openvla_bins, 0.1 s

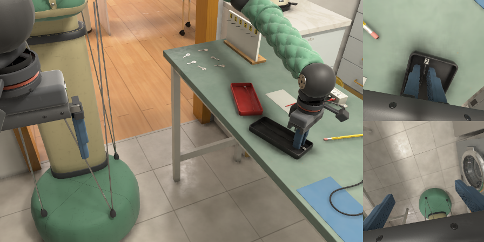R -199 52 468, -1 79 61, -94 20 -27, 110. L 342 62 971, 0 79 61, -71 43 -56, 14. Camera 660, 0 -79 -61

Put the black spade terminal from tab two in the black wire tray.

128 128 128 128 128 128 255 128 128 128 128 128 128 44
